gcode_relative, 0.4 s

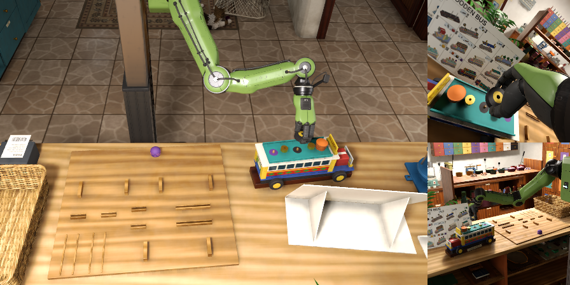R 480 -540 227, -1 -2 -100, -4 -100 2, 44, tips 15 17 124, 23 75 125, 6 76 125, -11 43 56. Base. Camera 60 -1484 1172, 9 69 -72, 100 -8 4

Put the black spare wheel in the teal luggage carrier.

G91 G1 X3.1 Y2.2 Z-44.4 A0.7 B-0.8 C2.1 S29.2
